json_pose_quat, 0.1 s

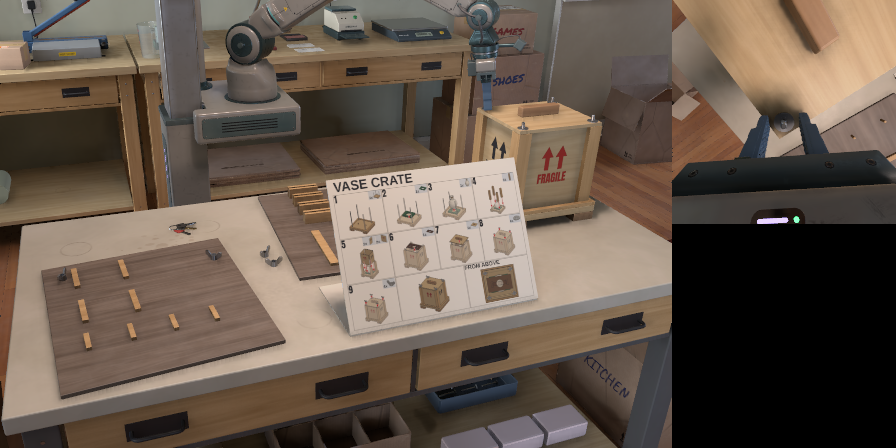R 579 -448 275, 12 -9 -99, -50 -87 1, 36. Base. Camera -383 -1979 776, 30 85 -44, 94 -33 1
{"arm": {"position": [0.579, -0.448, 0.275], "rotation": [0.025, 0.964, -0.256, 0.071], "gripper": 0.036}, "base": [0.000, 0.000, 0.000]}

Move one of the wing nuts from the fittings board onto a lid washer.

{"arm": {"position": [0.573, -0.449, 0.294], "rotation": [0.026, 0.964, -0.256, 0.071]}}
